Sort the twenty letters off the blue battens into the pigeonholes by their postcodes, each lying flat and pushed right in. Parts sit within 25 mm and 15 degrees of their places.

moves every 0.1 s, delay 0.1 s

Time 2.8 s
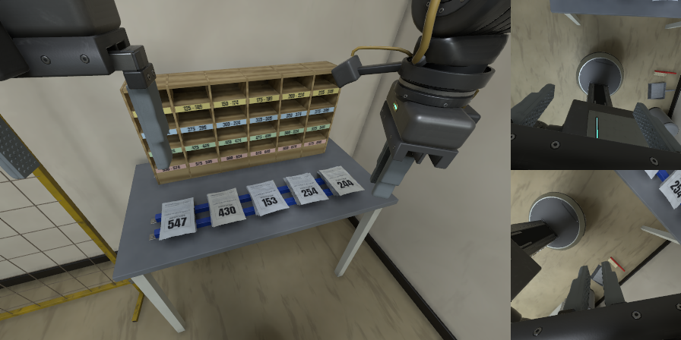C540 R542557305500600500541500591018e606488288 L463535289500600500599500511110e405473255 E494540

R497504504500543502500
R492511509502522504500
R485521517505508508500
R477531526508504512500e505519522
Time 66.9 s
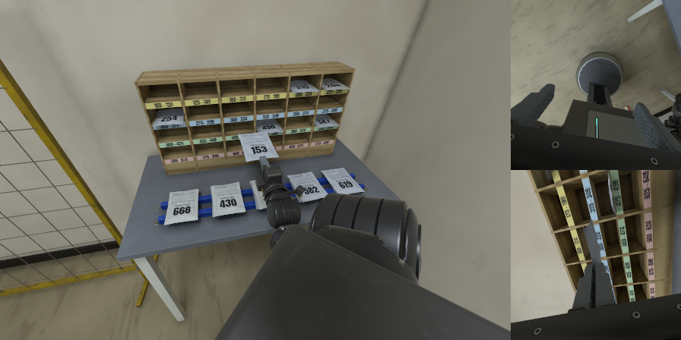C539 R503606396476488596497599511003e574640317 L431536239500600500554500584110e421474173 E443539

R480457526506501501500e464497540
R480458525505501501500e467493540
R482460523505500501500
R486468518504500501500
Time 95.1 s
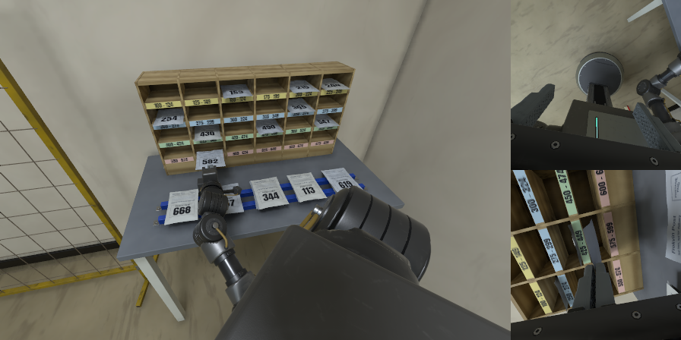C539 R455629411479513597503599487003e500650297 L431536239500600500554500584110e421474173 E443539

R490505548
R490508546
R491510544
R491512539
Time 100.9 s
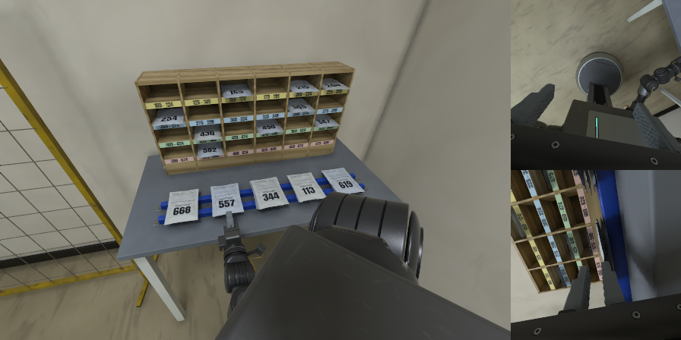C539 R475653371478500597500600500017e539652265 L431536239500600500554500584110e421474173 E443539

R497503510
R499500506
hold
hold
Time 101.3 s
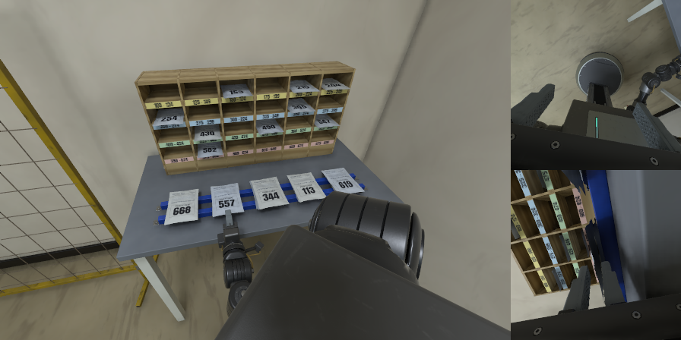C539 R474655375478500597500600500017e538653269 L431536239500600500554500584110e421474173 E443539

R500500500500500500483
hold
hold
hold
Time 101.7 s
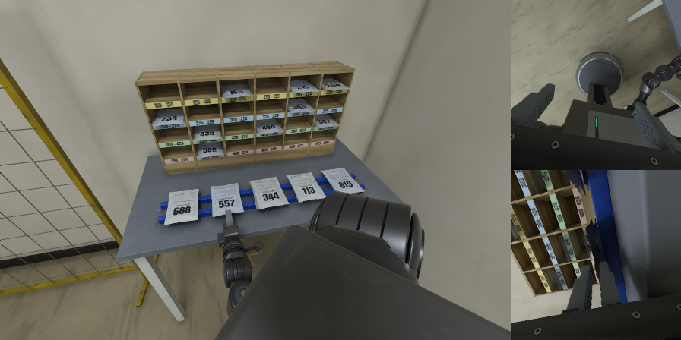C539 R474655375478500597500600500005e538653269 L431536239500600500554500584110e421474173 E443539

hold
hold
R500492499
R500481499
R500467498
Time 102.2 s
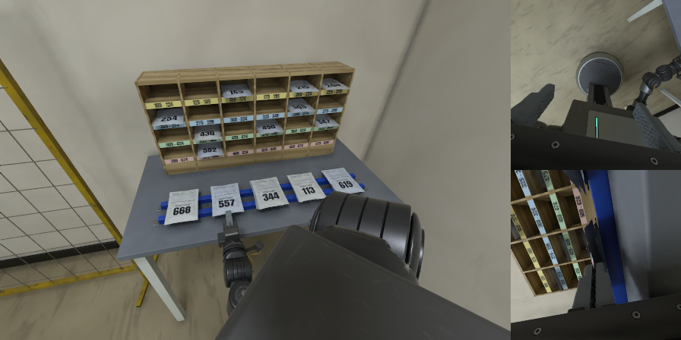C539 R474654375478500597500600500003e538653269 L431536239500600500554500584110e421474173 E443539

R498456499
R486456504499500500500e476502508
R473464511498500500500e462503517
R460477517498500500500e456503530
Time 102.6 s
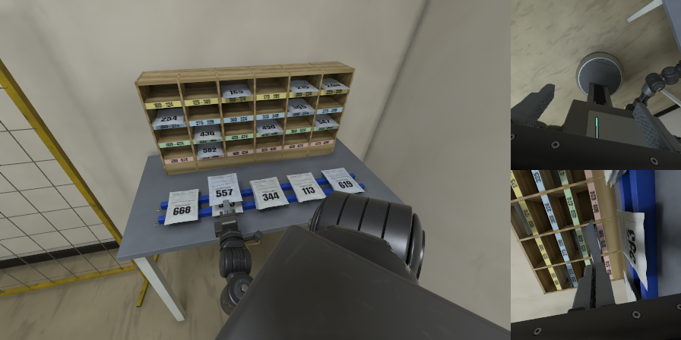C539 R471639376478501597500600499003e533653269 L431536239500600500554500584110e421474174 E443539

R453488520497500500500e453500533
R451494522497500499500e450496530
R450495522496500499500e451492532
R450495521496500499500e455490535
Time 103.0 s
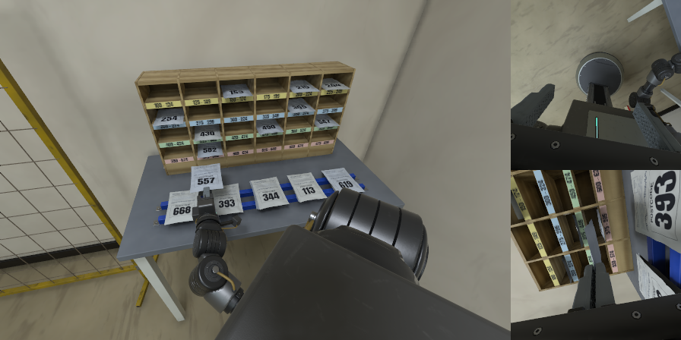C539 R454632383478505597501600495003e514653281 L431536239500600500554500584110e421474173 E443539

R451495521496500499500e456486531
R452495521496500499500
R454495520
R464496515497499500500
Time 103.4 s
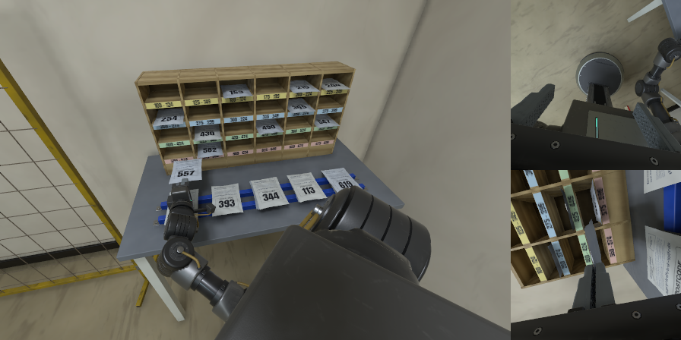C539 R433630392479510597502599490003e495648293 L431536239500600500554500584110e421474173 E443539

R476497509
R489498504
R497500502500500500500
hold
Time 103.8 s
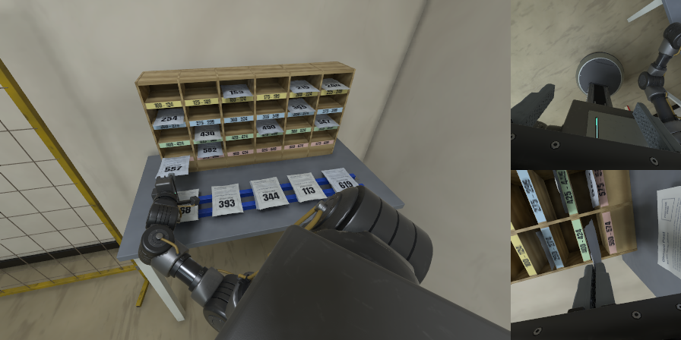C539 R422629397478513597503599488003e485643297 L431536239500600500554500584110e421474173 E443539

hold
hold
R499500507
R497501516
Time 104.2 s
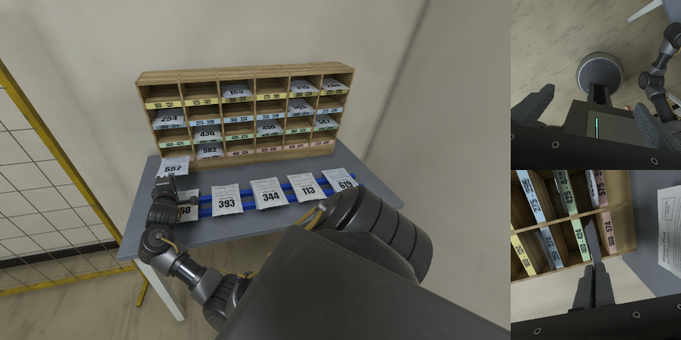C539 R422629397478513597503599488003e485643298 L431536239500600500554500584110e421474173 E443539

R494502529
R492502539
R491503547
R490505548
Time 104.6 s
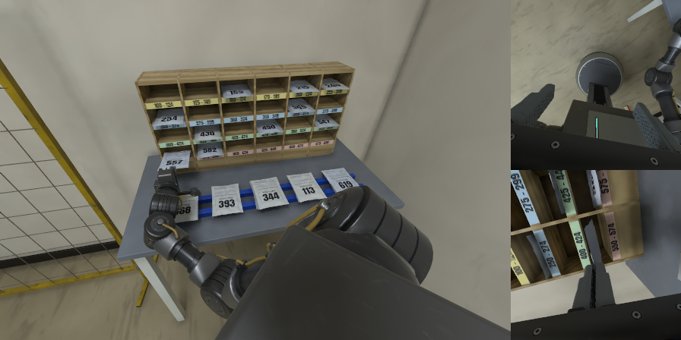C539 R419630410478512597503599488003e482640306 L431536239500600500554500584110e421474173 E443539

R490508547
R491511544
R492512540
R492512534
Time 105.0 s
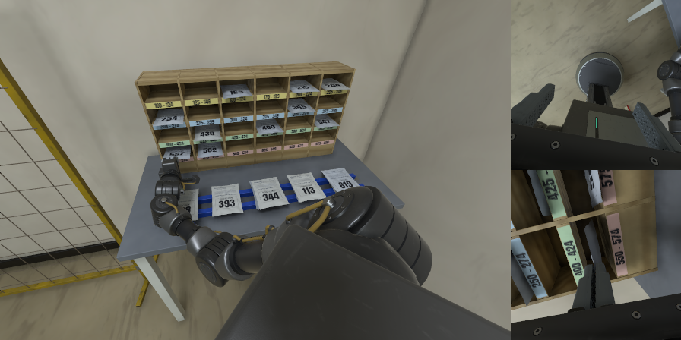C539 R415634429479512597502599488003e477632320 L431536239500600500554500584110e421474173 E443539

R494508525
R496504515499500500540
R499501507499500500540
R500499502500500500540
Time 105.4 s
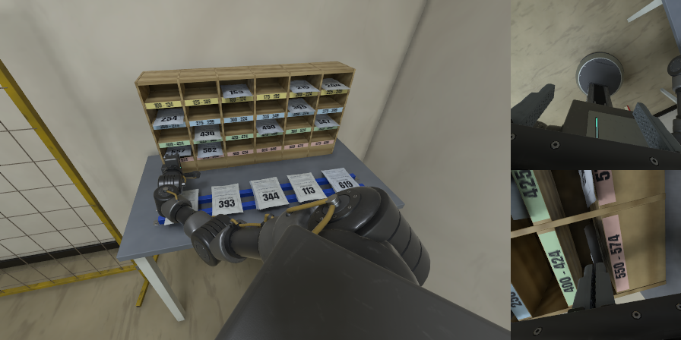C539 R413637438479513597502599487010e474624328 L431536239500600500554500584110e421474173 E443539

R500500500500500500534
hold
hold
hold
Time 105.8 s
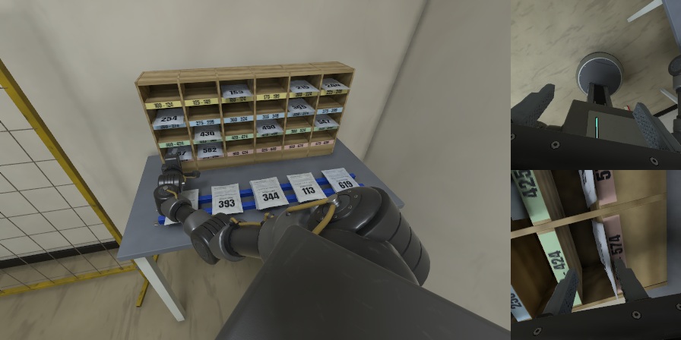C539 R413637439479513597502599487051e473623329 L431536239500600500554500584110e421474173 E443539

hold
R502498491
R505496480500499500466e511519486
R508489466e516527476
R511482456501499500500
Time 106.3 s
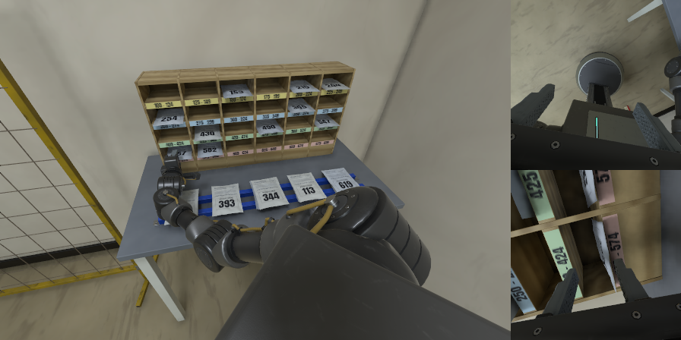C539 R414635433478513597503599487047e475627326 L431536239500600500554500584110e421474173 E443539

R514486448502498500500
R517494445503497501500
R518499444504497501500
R519500445504497501500
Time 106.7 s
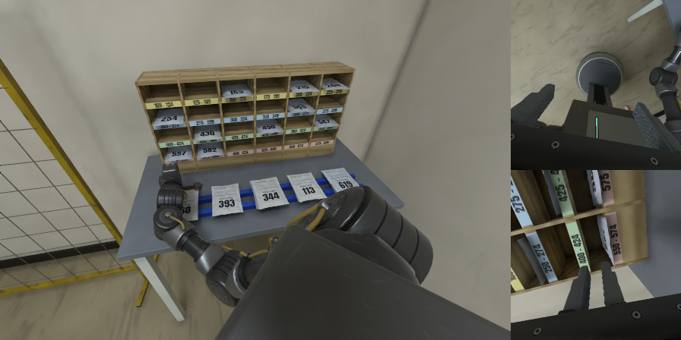C539 R420631412474511596502599489017e484639312 L431536239500600500554500584110e421474174 E443539

R518500444504497501500e530521461
R517500444504497501500
R517500444504497501500
R518500445504497501500e534513469
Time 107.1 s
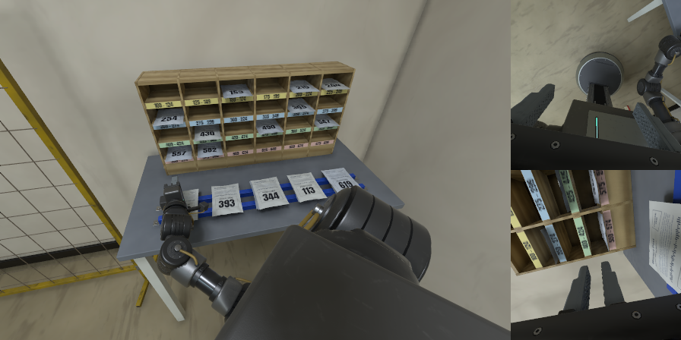C539 R428631389469506595502600494017e497648295 L431536239500600500554500584110e421474173 E443539

R518500445503497501500e536510473
R517500448503497501500e534507471
R513500459503498501500e526504479
R509500471e520504492
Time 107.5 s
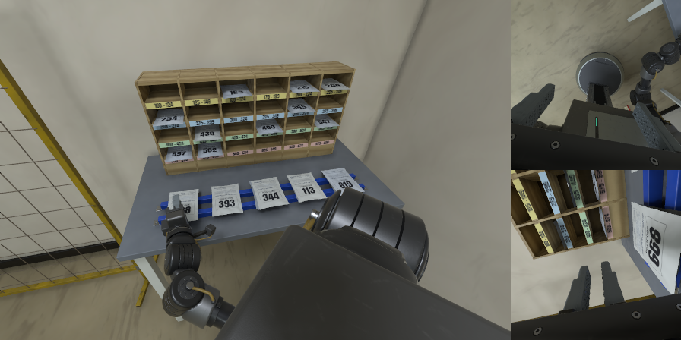C539 R435631367465502594500600498017e510653282 L431536239500600500554500584110e421474173 E443539

R504500486501499500500
R501500496
hold
hold
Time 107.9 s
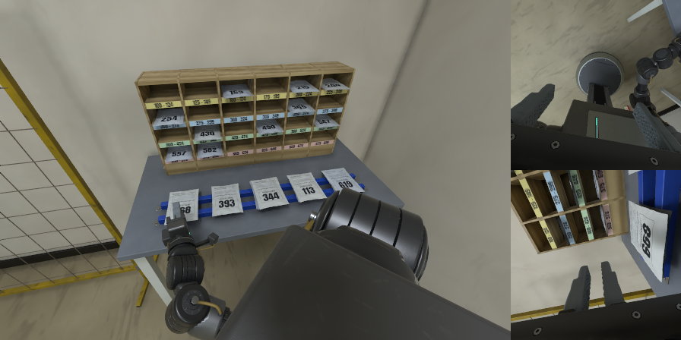C539 R437631362463501593500600499017e516654280 L431536239500600500554500584110e421474173 E443539

hold
R499506499501502500500
R498515499501503500500
R497528499500505500500e495499498
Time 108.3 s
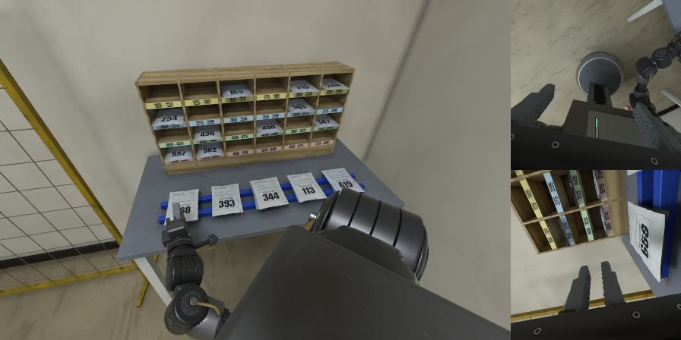C539 R436633362465500594500600500017e515654280 L431536239500600500554500584110e421474173 E443539

R497538499500508500500e491499503
R496544499500509500500e486498508
R495543500500509500500e482497512
R496532506499507500500e483497512
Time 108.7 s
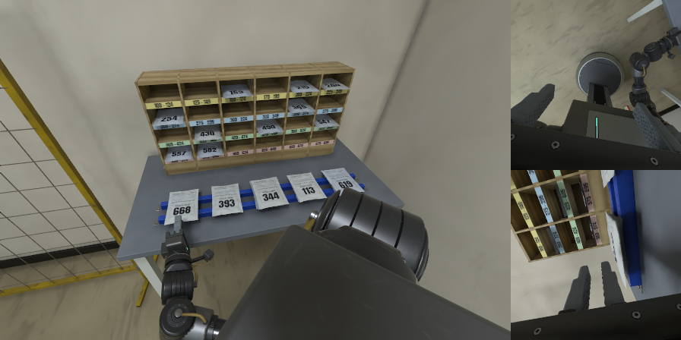C539 R435648361475500597500600500017e512653280 L431536239500600500554500584110e421474173 E443539

R496519511499504500500
R497509513
R498502510
R499500506
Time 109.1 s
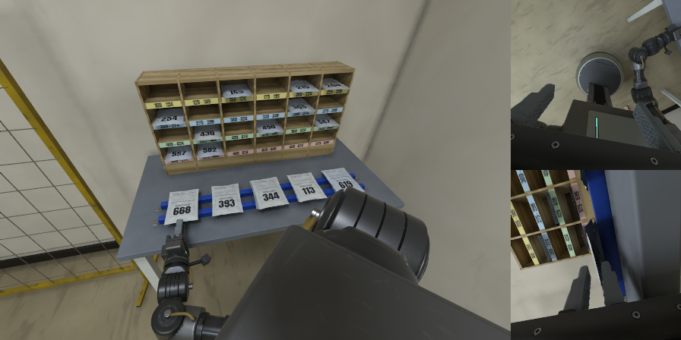C539 R433655365480500598500600500017e506652284 L431536239500600500554500584110e421474173 E443539

R500500502
hold
R500500500500500500483
hold
hold
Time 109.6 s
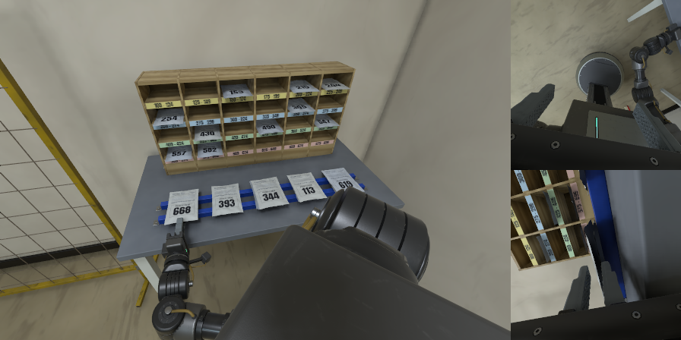C539 R433655366480500598500600500017e506652285 L431536239500600500554500584110e421474173 E443539

hold
hold
hold
R501491499
R501480499
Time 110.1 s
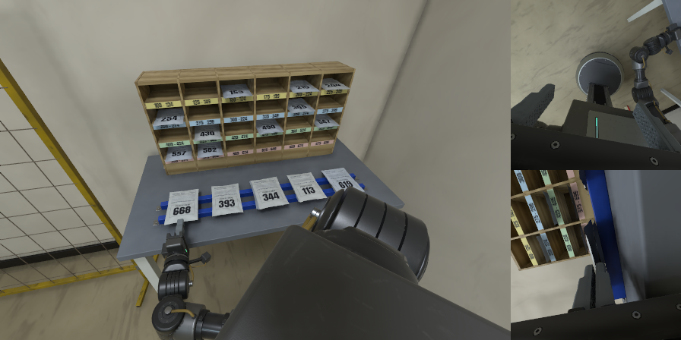C539 R433655366480500598500600500003e506652285 L431536239500600500554500584110e421474173 E443539

R501465498
R503455499e497499496
R515456505e505501496
R530466513
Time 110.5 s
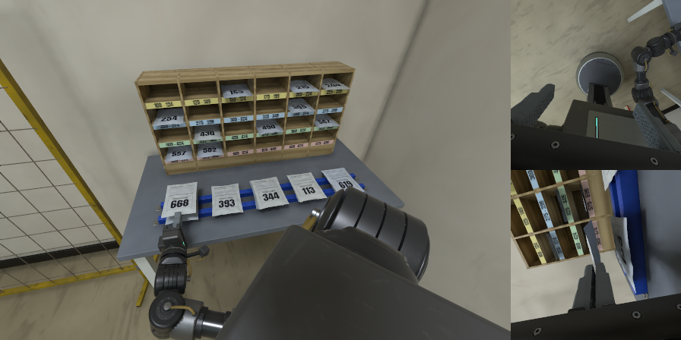C539 R434643366480501598500600499003e506652285 L431536239500600500554500584110e421474173 E443539

R543480520500500499500
R548491524499500500500
R550497525499500500500
R551498525499500500500
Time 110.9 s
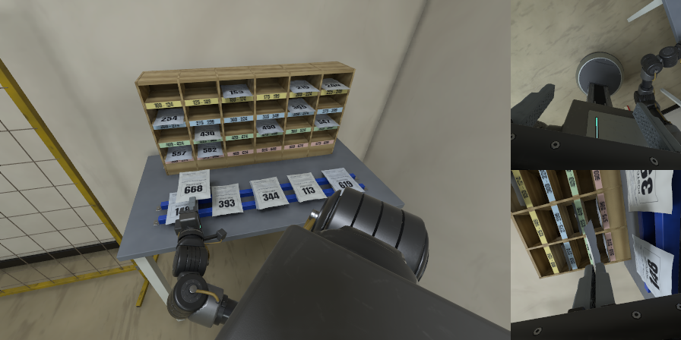C539 R449633373480502598500600498003e517654288 L431536239500600500554500584110e421474173 E443539

R551497524499500499500e548501522
R551498524e549497523
R551498525499501500500e550494523
R550498525498500500500
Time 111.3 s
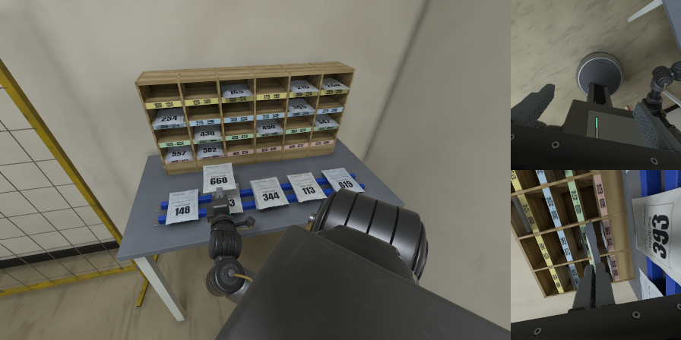C539 R470632383479503598501600497003e536655297 L431536239500600500554500584110e421474173 E443539

R550498524
R550498524499500500500
R551497524499500500500
R550497524498500499500
